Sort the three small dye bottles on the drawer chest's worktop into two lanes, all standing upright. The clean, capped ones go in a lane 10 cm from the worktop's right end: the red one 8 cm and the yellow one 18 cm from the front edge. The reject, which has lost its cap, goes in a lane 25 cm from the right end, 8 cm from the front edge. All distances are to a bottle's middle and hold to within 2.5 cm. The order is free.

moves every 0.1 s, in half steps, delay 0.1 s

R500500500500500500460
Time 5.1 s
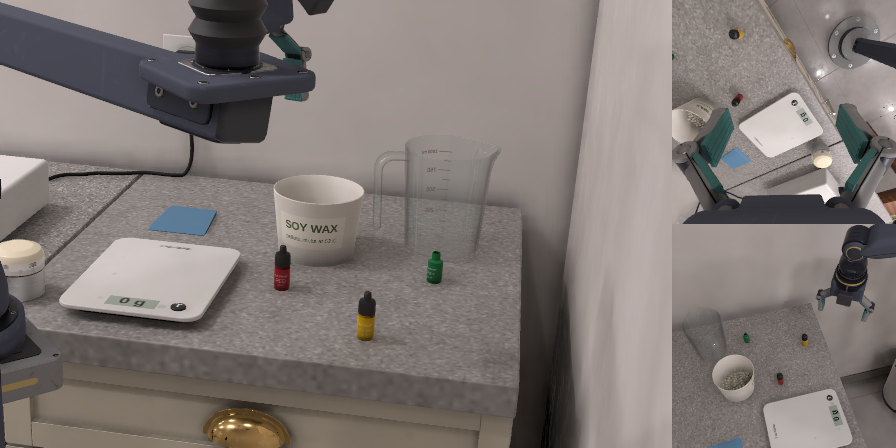C521 R483576524510599497434505425096e429499472

R504508501499496496460
R512522502499490492460
R519534503498482486500
R523540504497476482460
R521540507497474480465
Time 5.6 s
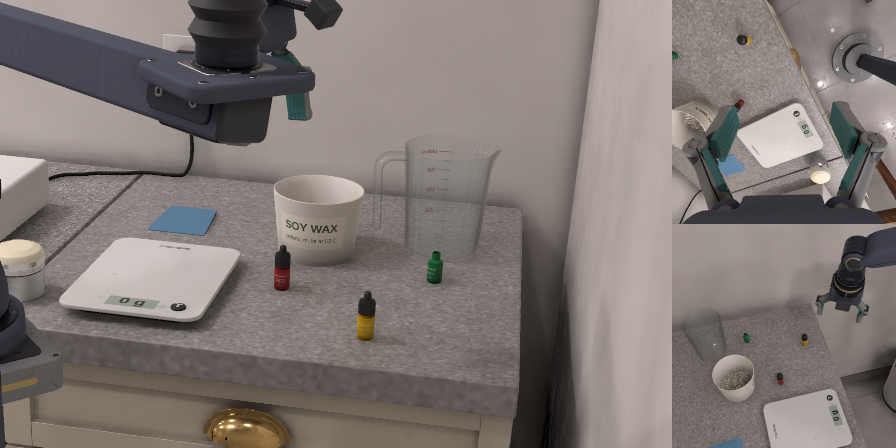C521 R486582525518598497443509418083e430499473

R521538507497474478500
R521536505498474478500
R521534503498472478500
R519532503497472478500
R519532505497474478500
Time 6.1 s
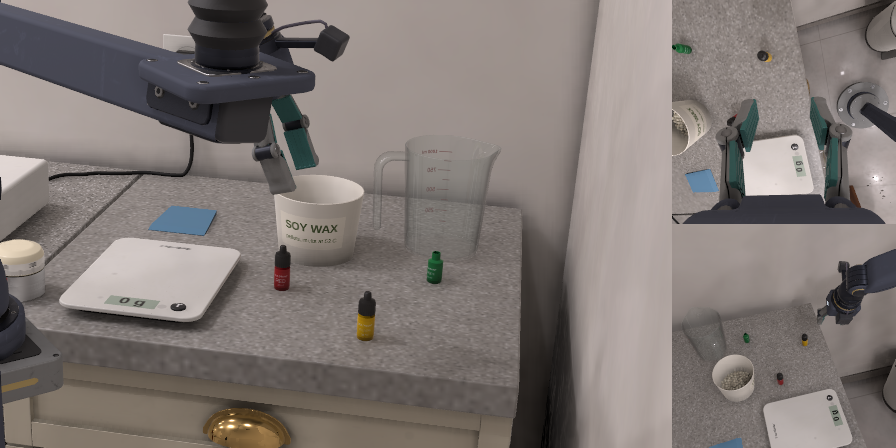C521 R492592526538592502469515406052e431500475

R519532505497474478500
R519532505497472478500
R519530505498472478500
R517530505498472478500
R517530505497474478500
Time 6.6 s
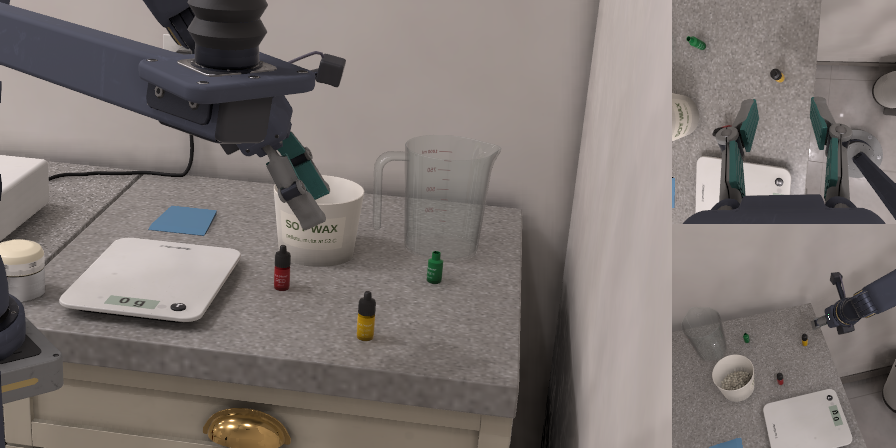C521 R498602527555583512497516401052e433501480

R515530504497476478500
R515528504497476480500
R517530507497474480500e538514522
R520534509497472478500
R520536511498472478500
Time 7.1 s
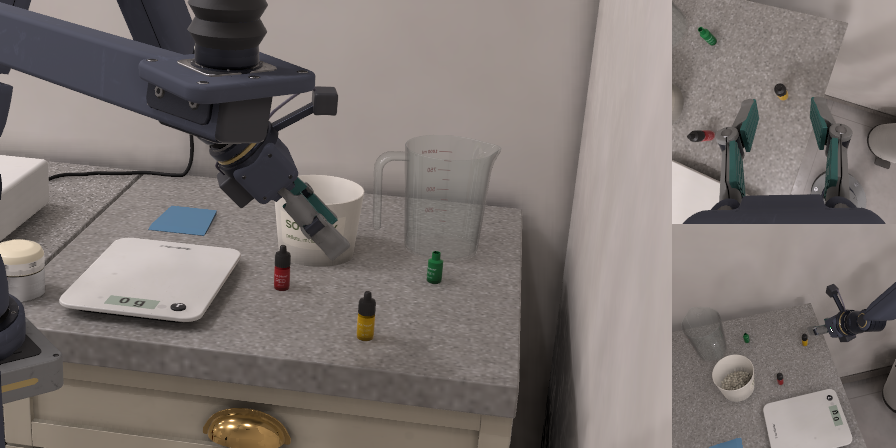C521 R502611529566572523524509403052e439504487

R520538513498472478500
R520542513497472480500
R518544513497476482500
R518542511500484488500
R516534510
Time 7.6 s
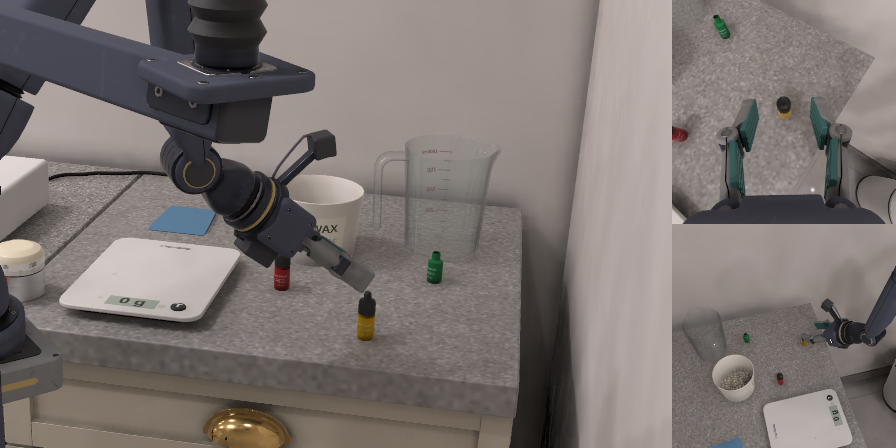C521 R508622532570560538547501412052e456514496

R509518505500498498500
hold
hold
R507518503
R511538506e538534510
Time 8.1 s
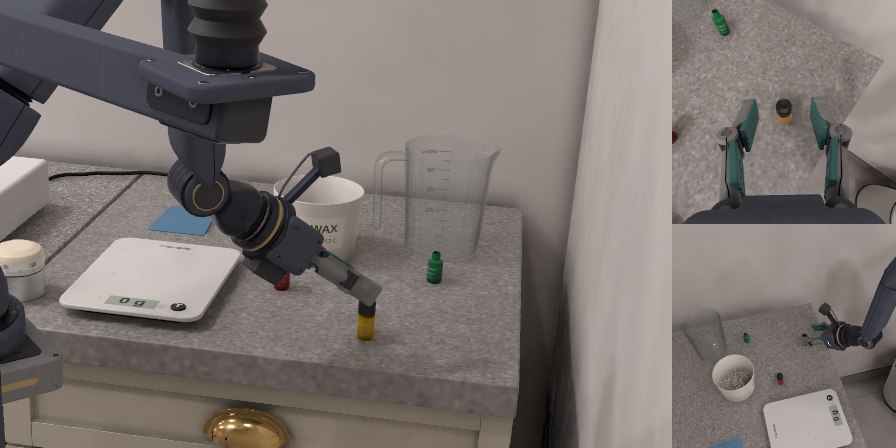C521 R510626533571559540549500413052e461519499

R513542508e547540505
R514538510500500500480e543536501
R514530510e532530499
R511520506e524520496
R505512503
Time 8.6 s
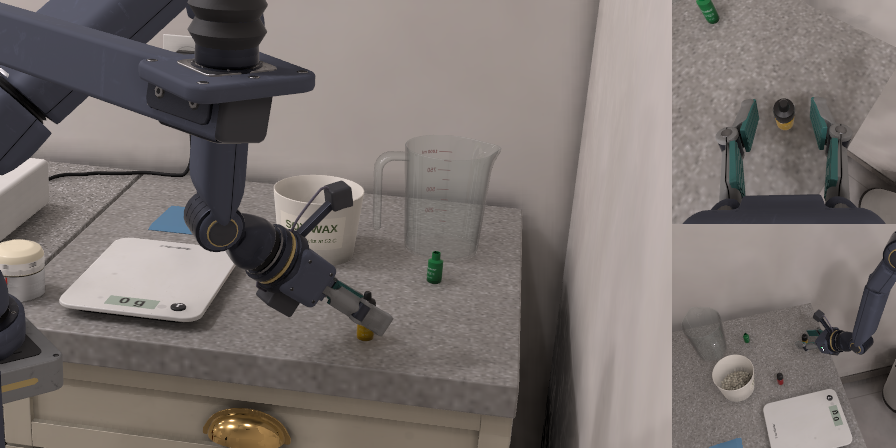C521 R513636535571559539549500413052e472528501

hold
R500500500
R500500498500500502470
hold
R500500500500500500500
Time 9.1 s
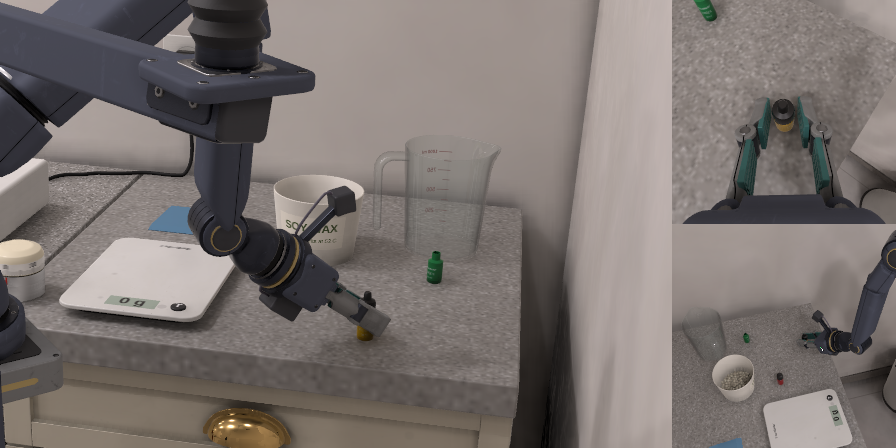C521 R514637536570559540549500413022e474530500

hold
R500498500
R500486500500500500495
R500472500
R500460500
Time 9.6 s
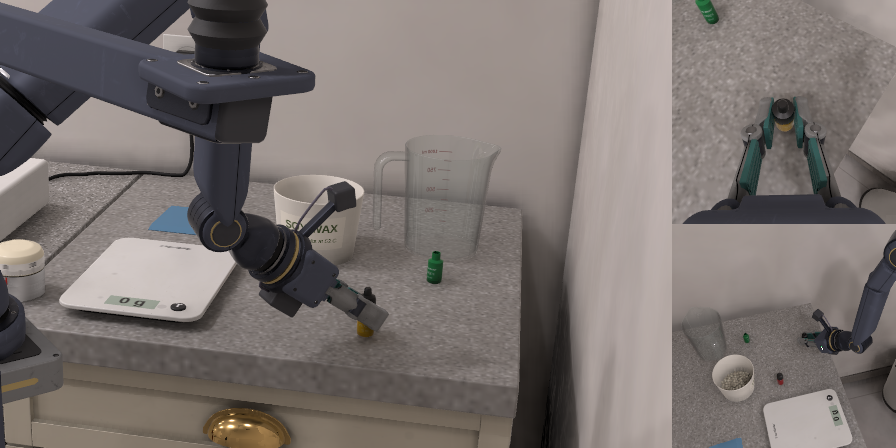C521 R514635536570559540549500413018e473529500

R500460500
R500474500
hold
hold
hold
R517500518
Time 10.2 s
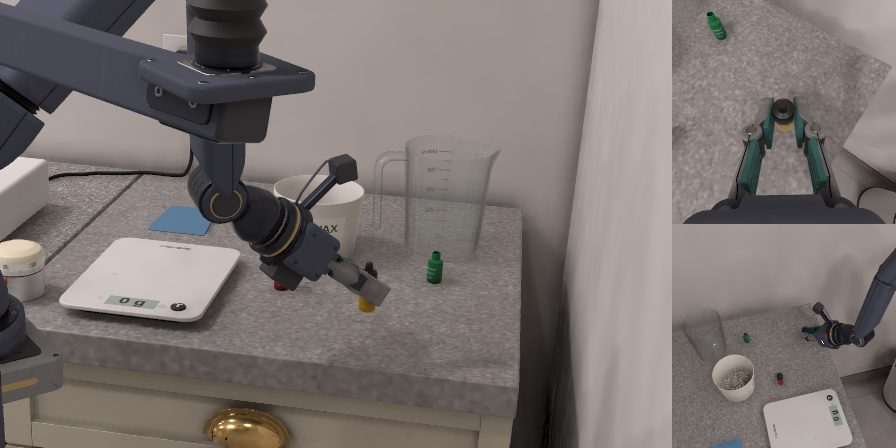C521 R514628536570559540549500413018e468522496

R534500537500498500500
R549500551
R557500562500496500500
R559504565500496500500
R559508563500496498500
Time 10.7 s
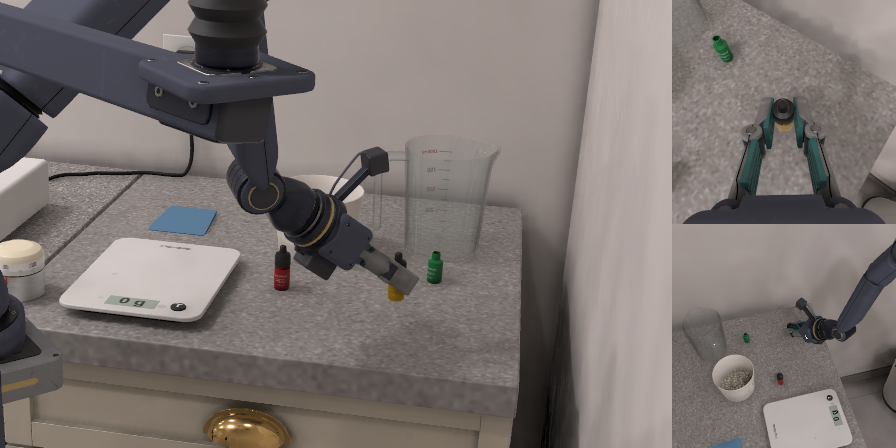C521 R524629546569559541550500414018e470525499

R549516555
R539524542
R524530524502498500500
R510530511
R503522504
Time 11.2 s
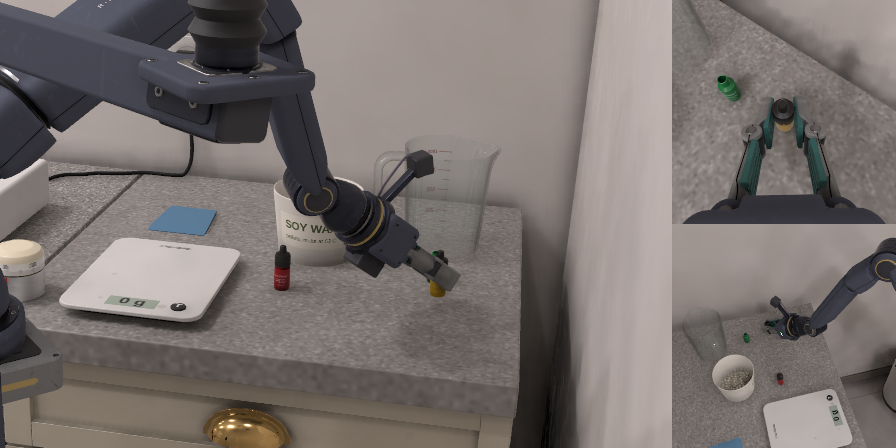C521 R536634559569559542552500415018e475536506

R500514500500500500534
hold
hold
hold
hold
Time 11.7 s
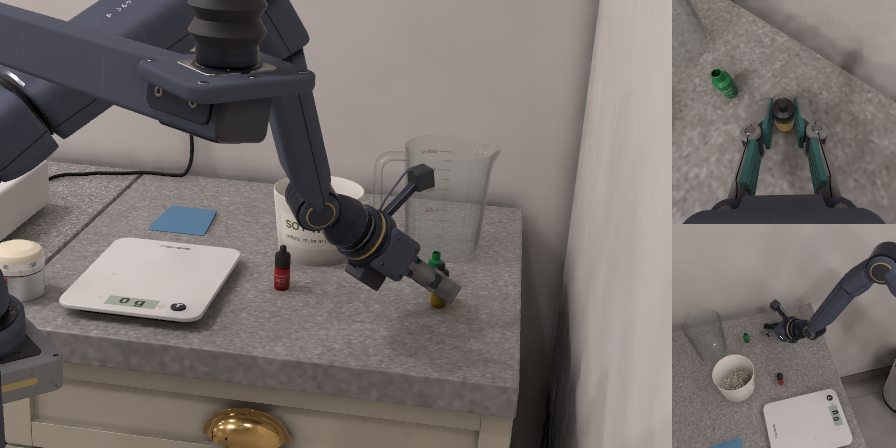C521 R537637560569559543553500415023e476538506

hold
hold
hold
hold
hold
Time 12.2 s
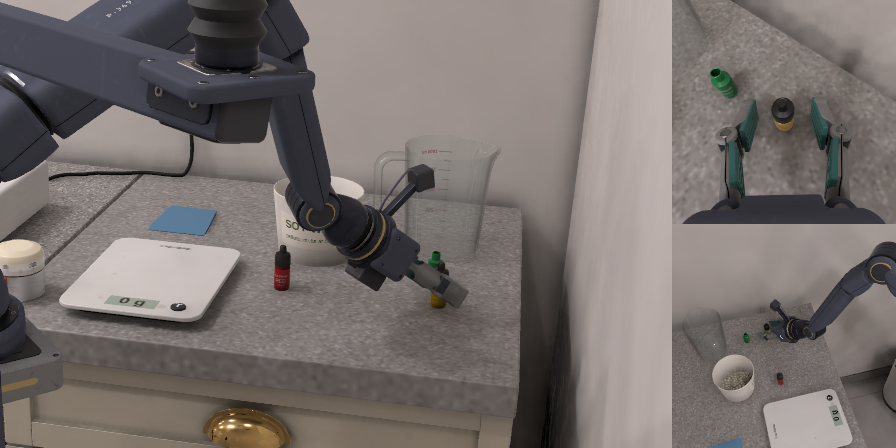C521 R537637560569559543553500415052e476538506

R487484492
R469464485
R457446487500504500500
R453436495500510500500
R468444529500516498500
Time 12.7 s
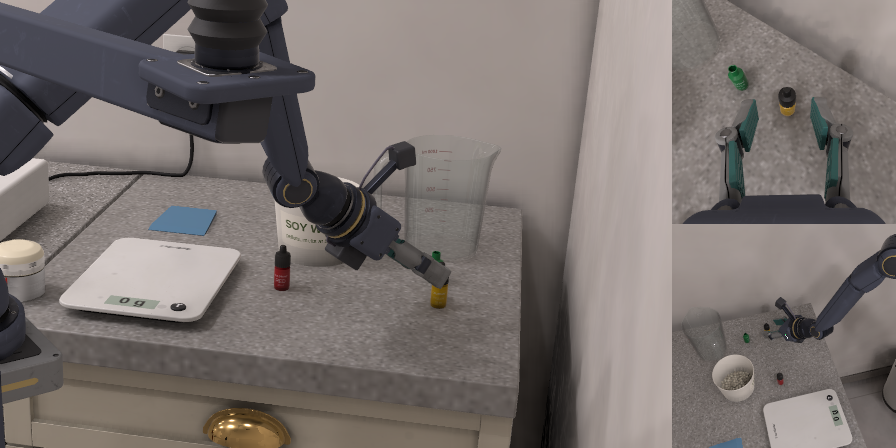C521 R529628557570559541551500414052e471531504

R488462567500522498500
R505488584500522498500
R515508583500518500500
R521524557500512500500
R521530531
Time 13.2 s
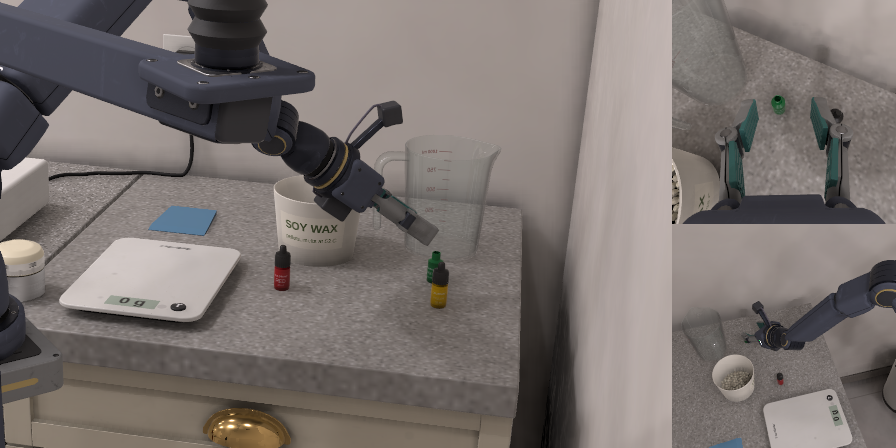C521 R529623575576558528535500406052e458532518

R514520512502502498500
R505508503
hold
R500500500
R502502500
R509516503
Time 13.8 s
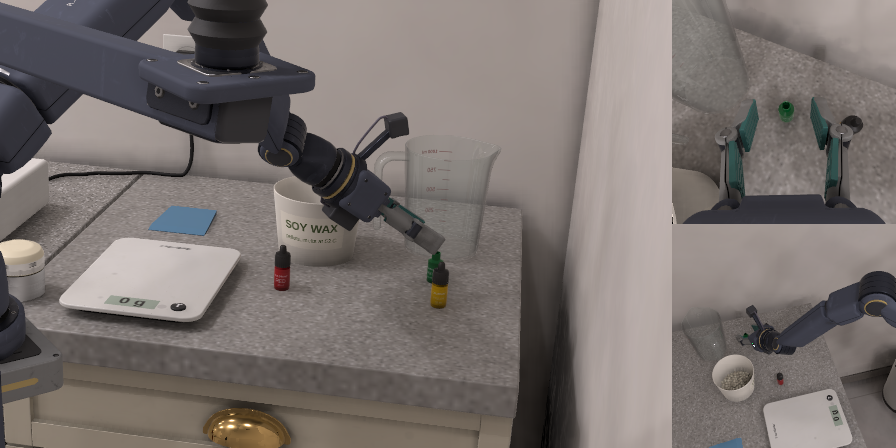C521 R532627577578557527533500406053e459538522

R515532504500498500500
R517536505
R517532505500500500480
R517526503
R512518502
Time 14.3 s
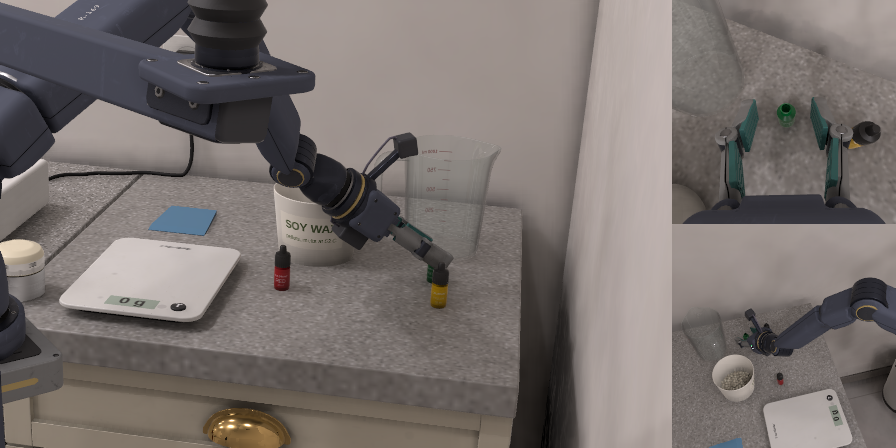C521 R535635579577557527534500406052e462545524

R507510503
R502502502
hold
R500500500500500502468
hold
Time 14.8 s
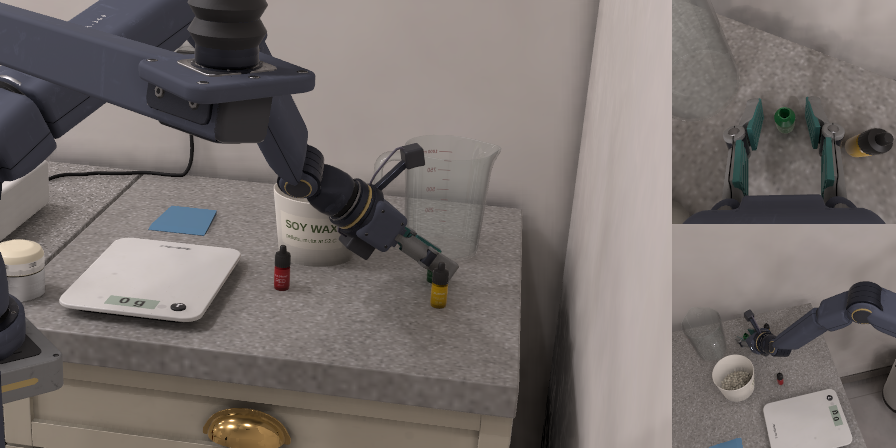C521 R537637579577557527533500406038e464548525

hold
hold
hold
hold
R500498500500500500495
R500486500
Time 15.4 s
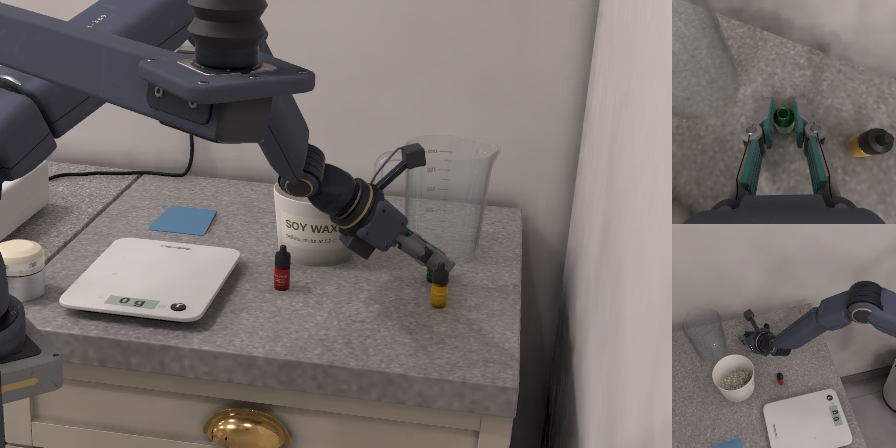C521 R537637579577558527533500406018e464548525

R500472500
R500462500
R500460500
R500472500
hold
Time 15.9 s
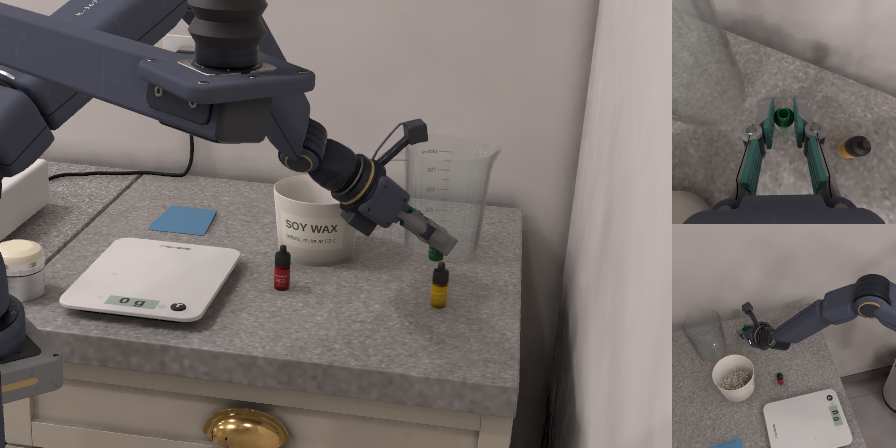C521 R537629579577558528534500406018e462542523

hold
hold
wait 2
R476500490500496500500
R452500479500492498500
R430500471500490498500
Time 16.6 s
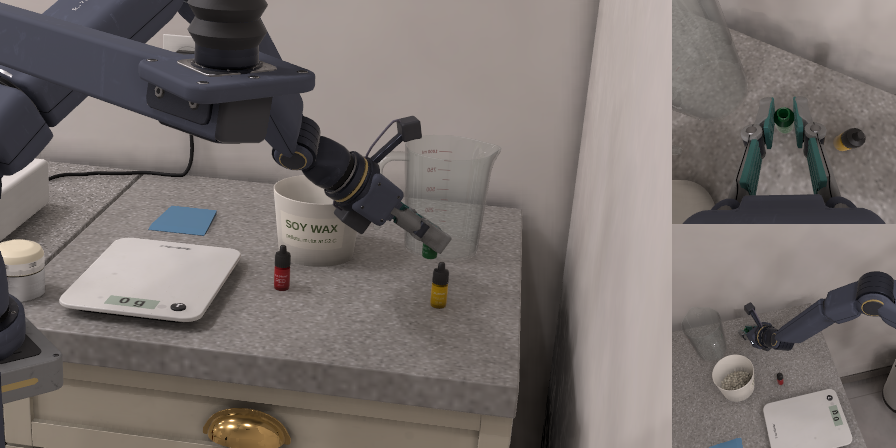C521 R533628577576558529536500407018e461540522

R417500461500488500500
R413500451500484500500
R418502444498482500500
R425502435498482500500
R431502424500482500500
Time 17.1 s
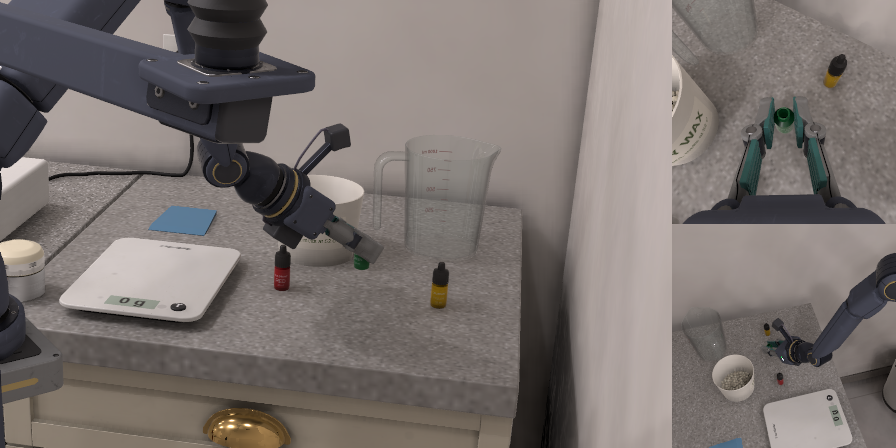C521 R511628565572557540549499413018e457528515

R442504418500482500500
R452508419500484500500
R462520429500488502500
R473530446500494500500e542522487
R485536468e559538487
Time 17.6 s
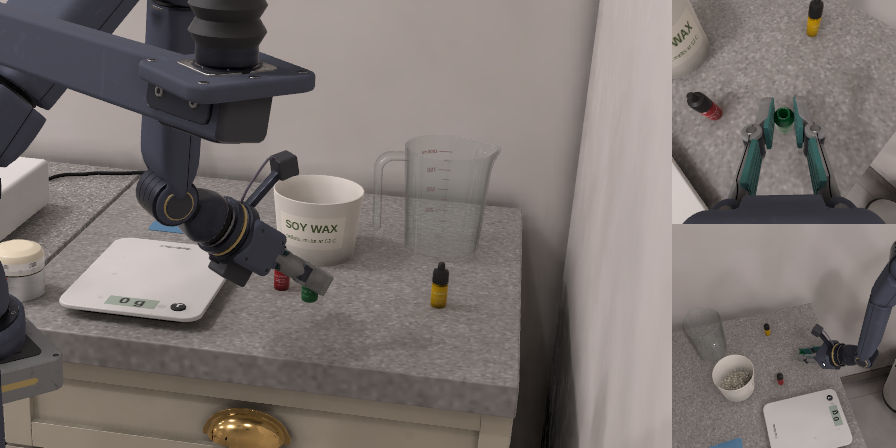C521 R497631544565557550561500421018e461524507

R494534485500498500500e564542480
R499522494e545530481
R500510500500500500534e522514488
R500504500
hold
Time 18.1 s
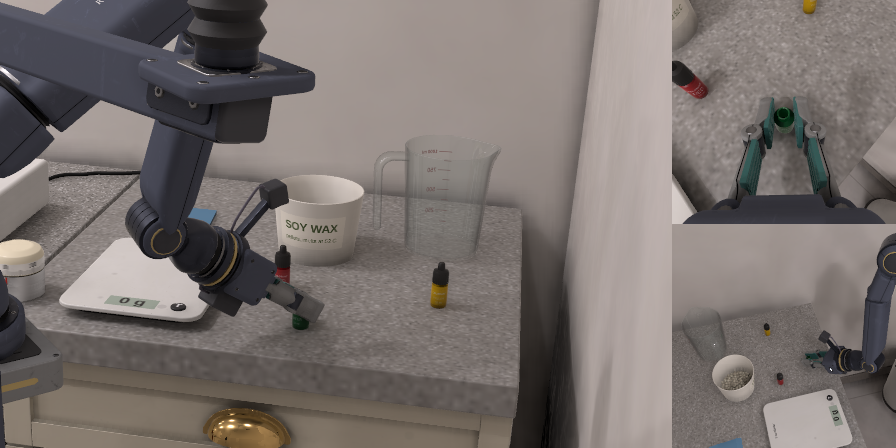C521 R496637541565557550561500421018e474532503

hold
hold
hold
hold
hold
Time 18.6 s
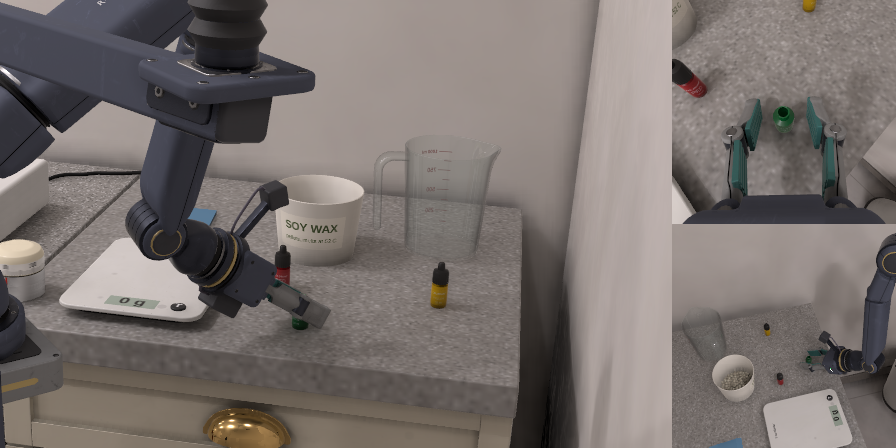C521 R496637541565557550561500421049e474532503

hold
hold
R500474500
R499448504
R492430515498498502500
R487420531497498505500
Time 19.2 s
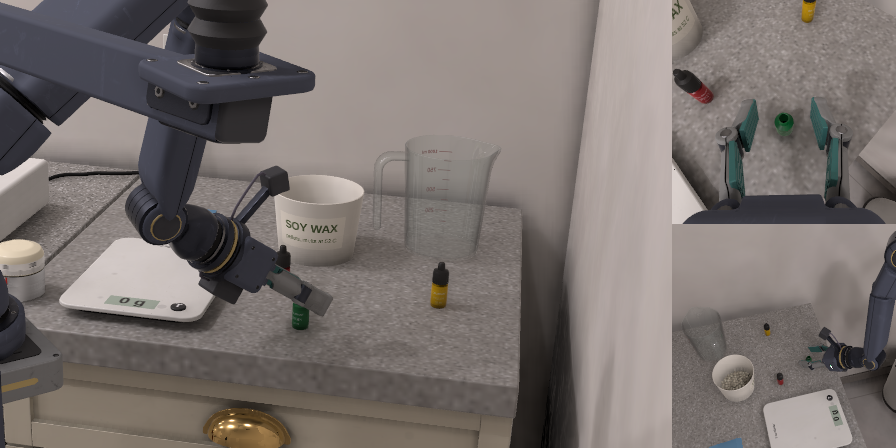C521 R495632541565557550561500421052e470526500

R474434553495496505500
R463458575495494507500
R458490582495496507500
R460516577497496507500
R475538549
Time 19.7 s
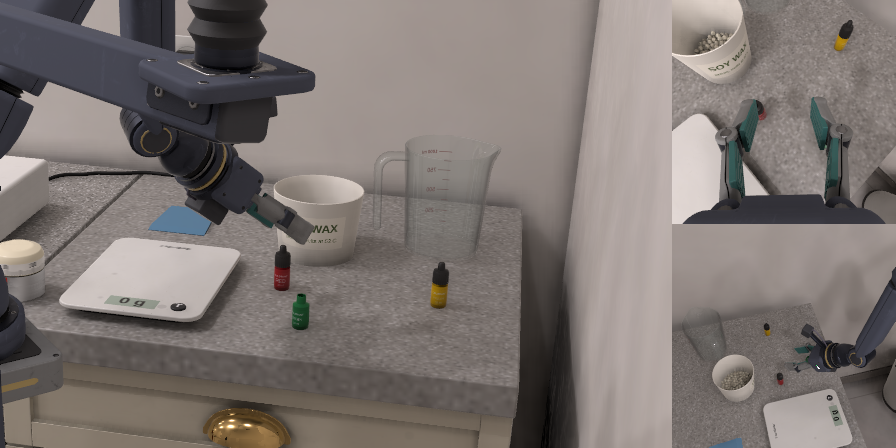C521 R488618557560563550564500423052e454514499

R491544520498498502500
R497530505
R500510500
hold
hold
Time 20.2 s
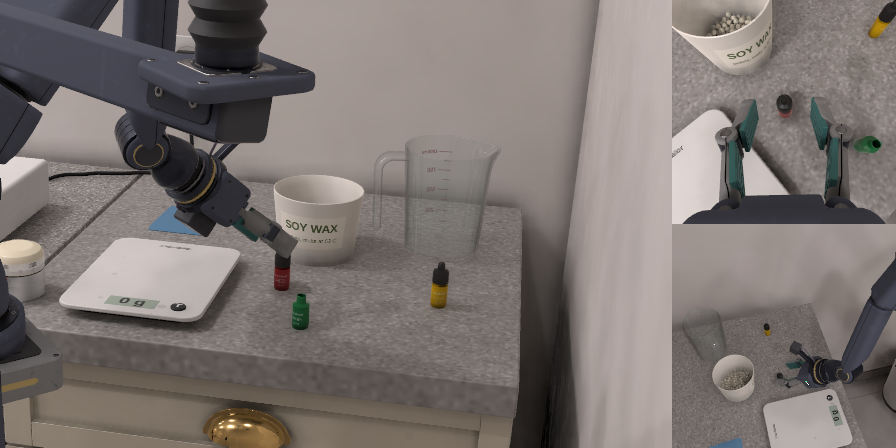C521 R484626564558565550565500424052e456520506

R505516505
R512534510502500498500
R514538512
R514532510500500500480
R512524510
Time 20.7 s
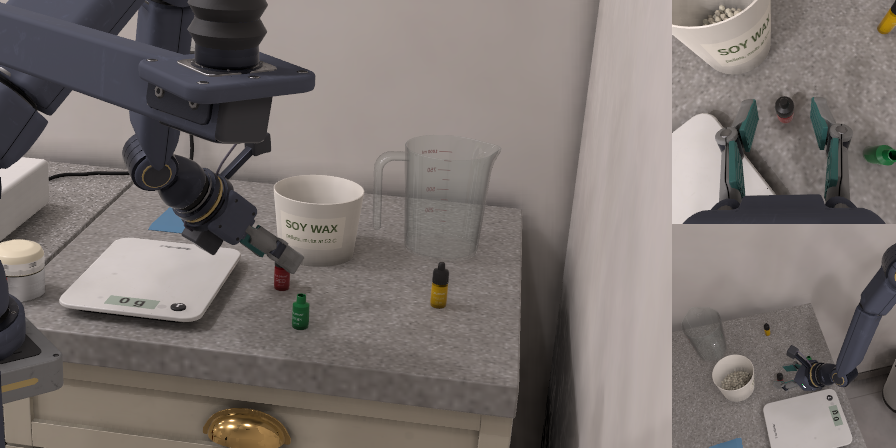C521 R487632566558564550565500424052e460526510

R509518509
R507510503
hold
R500500500
R498500500500500500477
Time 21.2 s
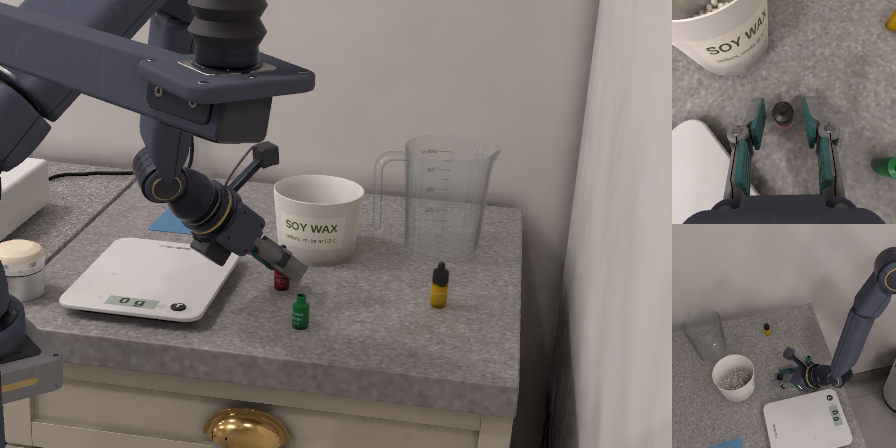C521 R489636567558564550565500424032e463530512

hold
hold
hold
hold
hold
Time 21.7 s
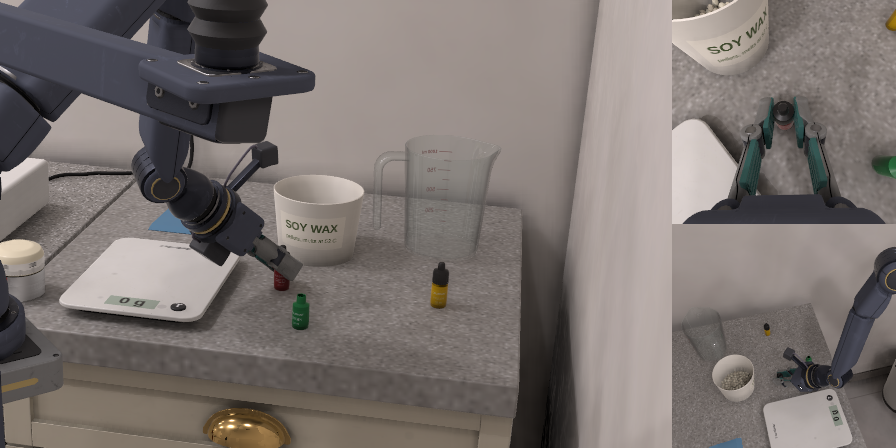C521 R488636567558564550565500424019e462530512

R500498500500500500494
R500486500
R500472500
R500462500
R500460500
R500474500
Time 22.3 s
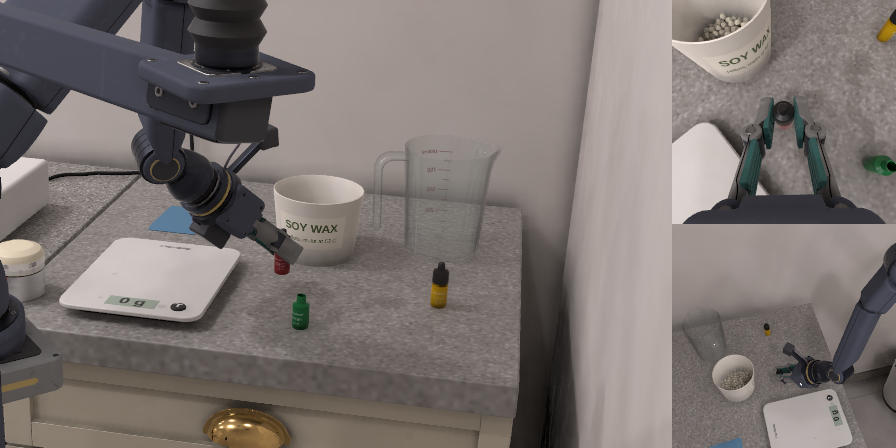C521 R488629567558564550565500424019e460525510

hold
hold
hold
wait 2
R520500487500504500500
R540500471500506500500
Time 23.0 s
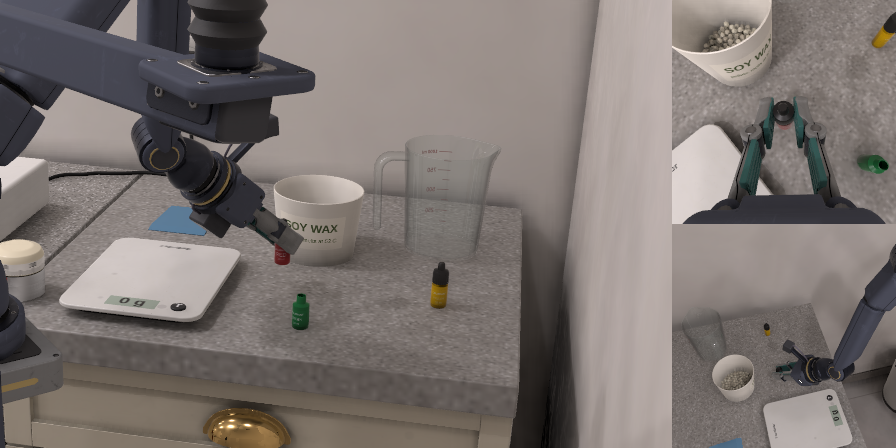C521 R489627567558564550565500424019e459522507

R556500459500508500500
R567500451500512500500
R574500446500516500500
R578500443500518500500
R578500443500518500500
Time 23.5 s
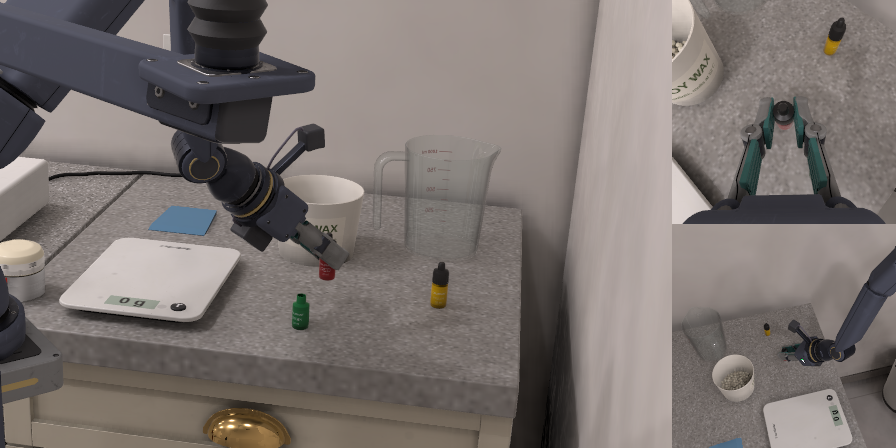C521 R504627556563564544557500418019e464522501

R578500443500518500500
R574504446500516498500
R571510448500514498500
R560518456500510500500
R545524466500506500500
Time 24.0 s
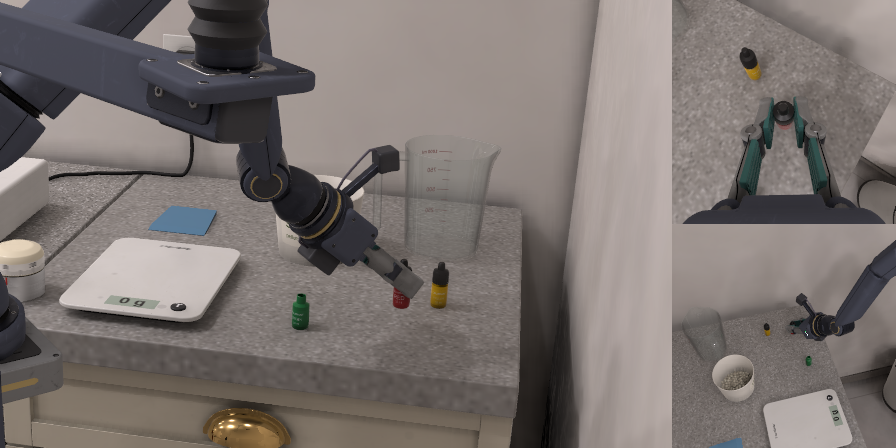C521 R526628540569564533543500410019e472524494

R525528480
R511528490
R503520495
R500512500500500500533
R500506500
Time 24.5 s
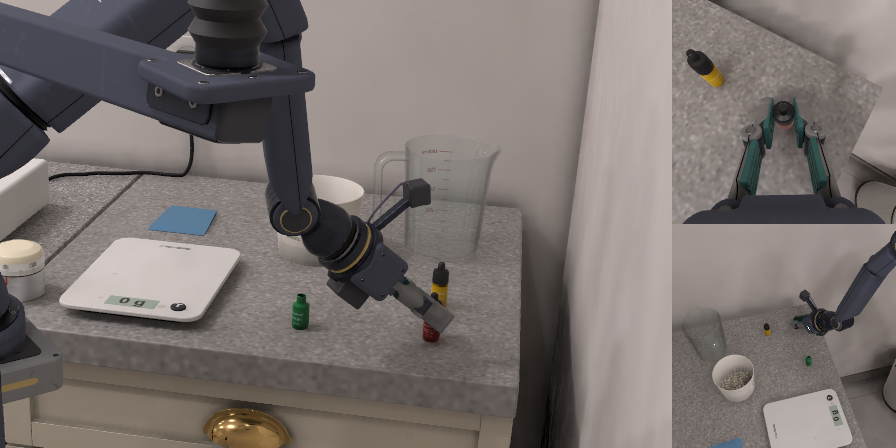C521 R532635535570564532541500409019e478530492

R500502500
hold
hold
hold
hold
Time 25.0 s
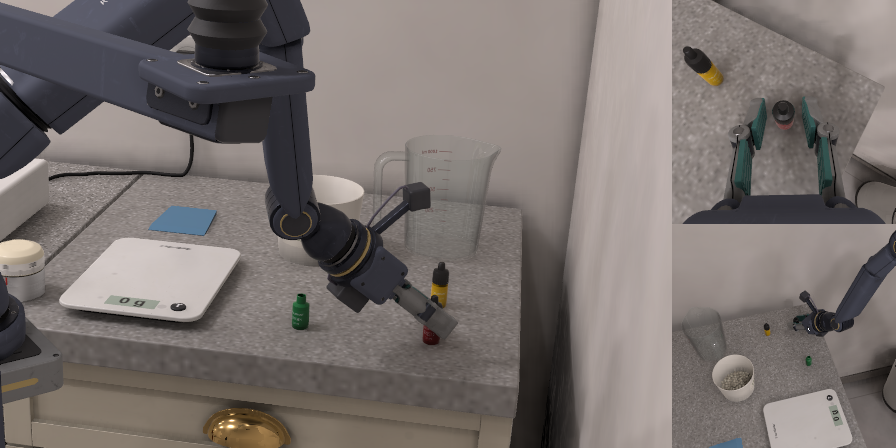C521 R532636535570564531541500409040e479530492

hold
hold
hold
R489480496
R476458490
R465442485
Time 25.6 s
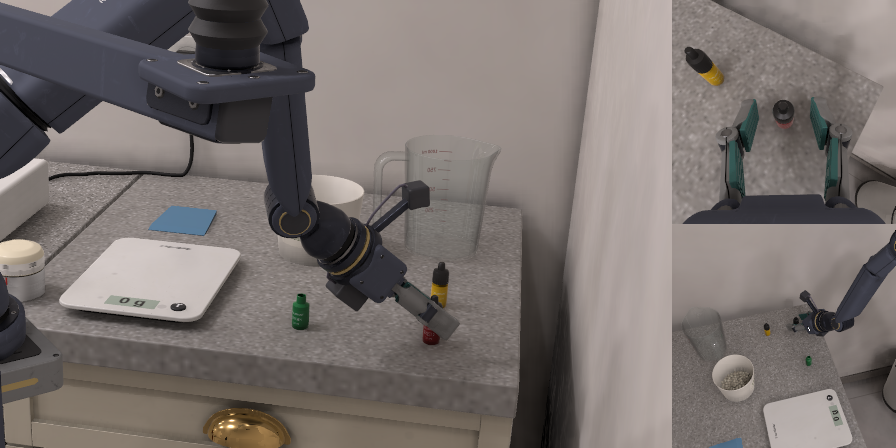C521 R531634534570564532541500409052e478529492

R456432481
R452428479
R452428479
R459442482
R469458487
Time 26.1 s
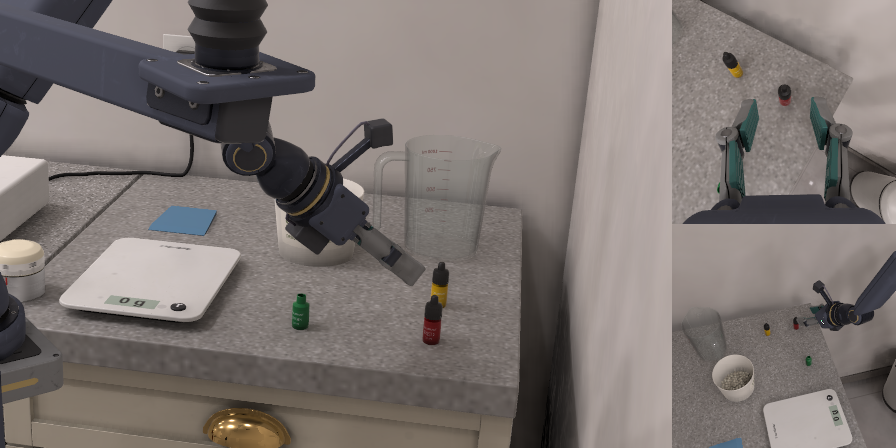C521 R519615529570564532541500409052e461512484

R485476492
hold
R500500500
hold
hold
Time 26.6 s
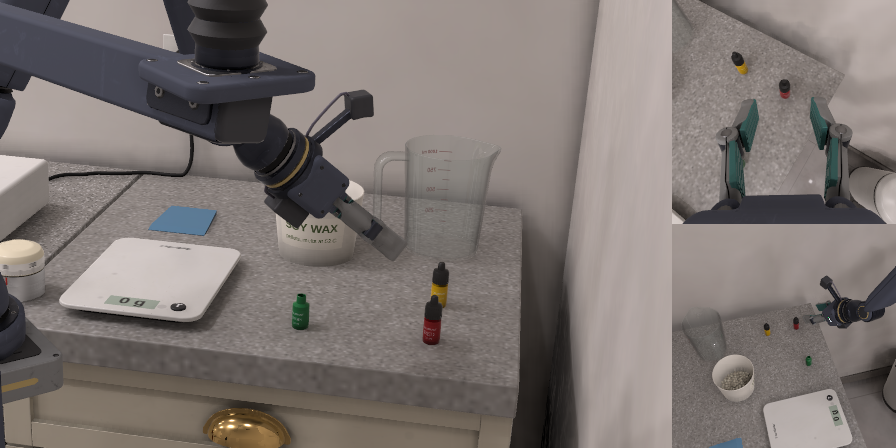C521 R515610527570564532541500409052e453507482

hold
hold
hold
hold
hold
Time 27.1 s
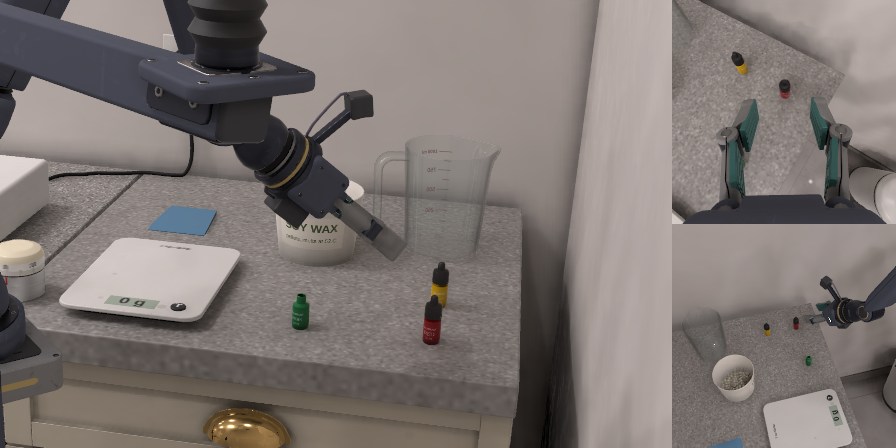C521 R515610527570564531541500409052e453507482

done
